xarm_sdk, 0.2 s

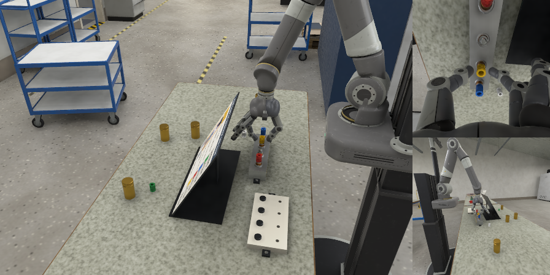R 392 -41 96, 1 0 -100, 99 11 1, 32, tips 0 -29 176, 30 110 168, 0 27 178, -30 110 169. Base. Camera 232 1167 854, 26 -80 -54, -95 -30 -2
arm.set_servo_cartesian([392.2, -40.8, 95.6, 179.6, -0.2, 96.3])
arm.set_gripper_position(180)
arm.move_thumb(0.0, -28.9, 176.1)
arm.move_index(30.3, 110.1, 168.5)
arm.move_middle(0.0, 26.6, 178.3)
arm.move_ring(-30.3, 110.4, 168.5)
base.move(0.0, 0.0, 0.0)

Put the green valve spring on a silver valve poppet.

arm.set_servo_cartesian([392.2, -40.8, 97.6, 179.6, -0.2, 96.3])
arm.set_gripper_position(186)
arm.move_thumb(0.0, -29.7, 176.0)
arm.move_index(30.3, 122.0, 159.0)
arm.move_middle(0.0, 27.1, 178.2)
arm.move_ring(-30.3, 122.3, 159.1)
